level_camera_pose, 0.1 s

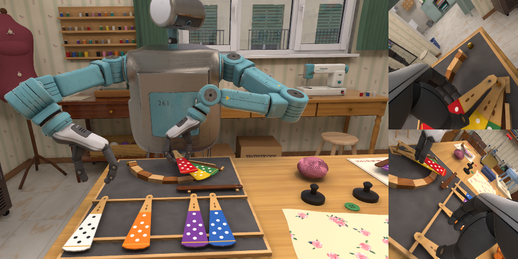R -241 283 525, 0 100 0, 100 0 3, 42, tips 15 18 125, 22 75 125, 4 75 126. L -54 327 726, 3 100 -5, 94 -1 34, 28, tips 15 -22 125, 21 -63 126, 4 -66 125. Base. Camera 385, 0 30 95, 100 1 0
R440571381500600500600500503042t500500500i500500500m500500500 L486582431503600495594499534028t500500500i500500500m500500500 B500500500

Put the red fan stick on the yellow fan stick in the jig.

Ri500499500 L486582433503600496594499535013t500492499i500505499m500503499
